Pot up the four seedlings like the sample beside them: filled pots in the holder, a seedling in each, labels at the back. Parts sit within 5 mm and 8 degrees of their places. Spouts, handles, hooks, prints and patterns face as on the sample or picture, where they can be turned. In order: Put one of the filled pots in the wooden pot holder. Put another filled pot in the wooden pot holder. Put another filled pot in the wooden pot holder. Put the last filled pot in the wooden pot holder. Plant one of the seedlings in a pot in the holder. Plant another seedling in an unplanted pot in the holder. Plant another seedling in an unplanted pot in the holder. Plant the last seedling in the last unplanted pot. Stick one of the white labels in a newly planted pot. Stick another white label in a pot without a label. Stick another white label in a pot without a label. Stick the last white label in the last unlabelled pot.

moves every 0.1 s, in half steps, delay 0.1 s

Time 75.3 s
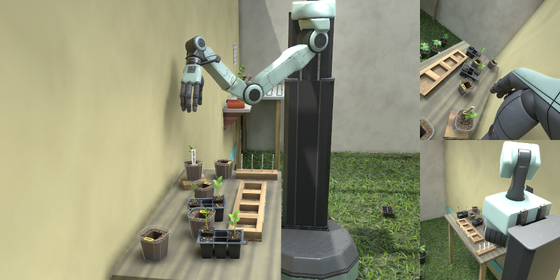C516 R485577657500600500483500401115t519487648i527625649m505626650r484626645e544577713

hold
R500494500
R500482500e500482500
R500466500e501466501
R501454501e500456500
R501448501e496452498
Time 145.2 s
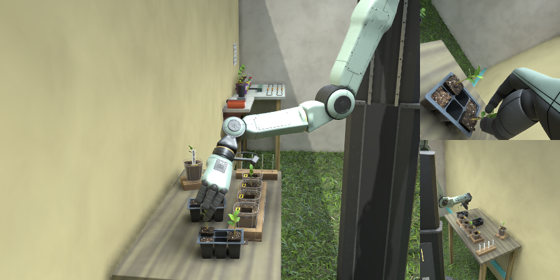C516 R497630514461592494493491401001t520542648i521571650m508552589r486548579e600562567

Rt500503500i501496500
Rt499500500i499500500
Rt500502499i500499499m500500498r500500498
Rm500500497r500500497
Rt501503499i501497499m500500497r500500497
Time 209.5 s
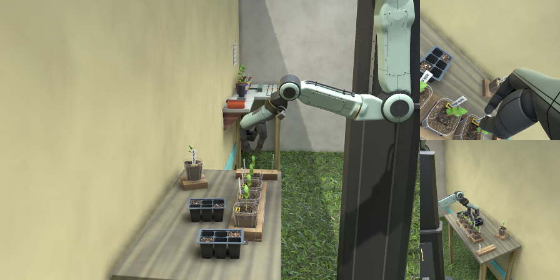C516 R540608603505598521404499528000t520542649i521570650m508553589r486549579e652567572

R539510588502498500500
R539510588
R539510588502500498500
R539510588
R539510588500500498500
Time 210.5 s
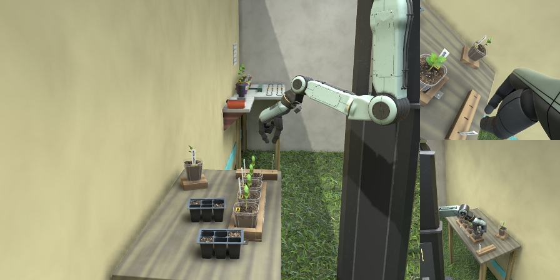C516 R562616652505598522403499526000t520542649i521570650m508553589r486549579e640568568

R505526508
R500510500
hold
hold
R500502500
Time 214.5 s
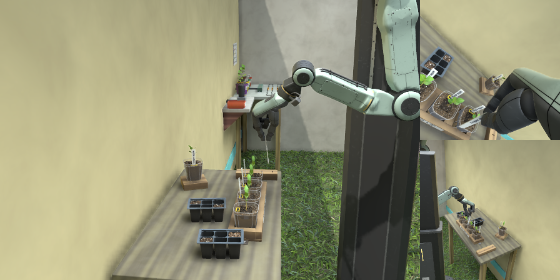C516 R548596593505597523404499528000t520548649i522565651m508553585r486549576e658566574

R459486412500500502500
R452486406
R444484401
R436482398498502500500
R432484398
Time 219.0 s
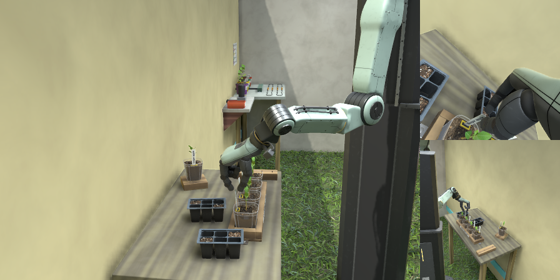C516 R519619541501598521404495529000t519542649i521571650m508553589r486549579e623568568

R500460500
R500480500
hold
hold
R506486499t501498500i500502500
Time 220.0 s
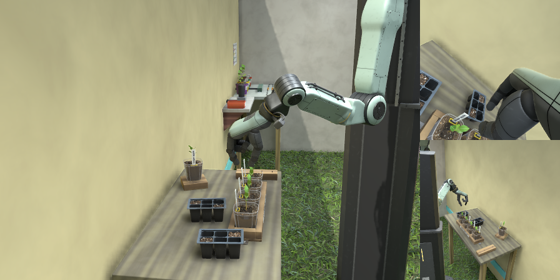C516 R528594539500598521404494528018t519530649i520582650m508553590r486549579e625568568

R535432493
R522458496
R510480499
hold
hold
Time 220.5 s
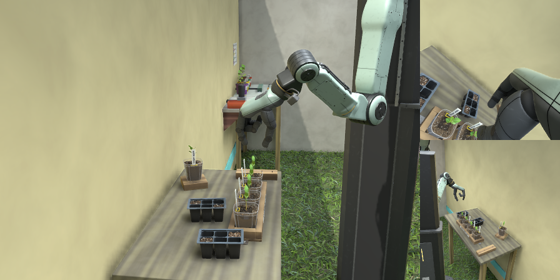C516 R534584538501598521404494528025t519526649i520587650m508553590r486549579e625568567

hold
hold
hold
hold
hold
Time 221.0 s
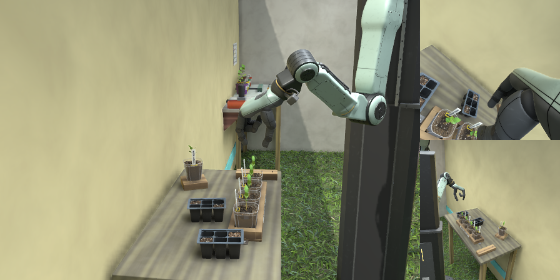C516 R534584538501598521404495529025t519526649i520587650m508553590r486549579e625568567

hold
hold
hold
hold
hold
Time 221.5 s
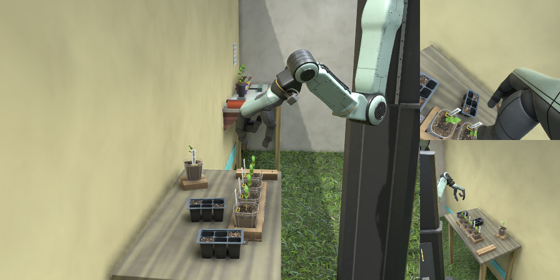C516 R534584538501598521404495529025t519526649i520587650m508553590r486549579e625568567

done
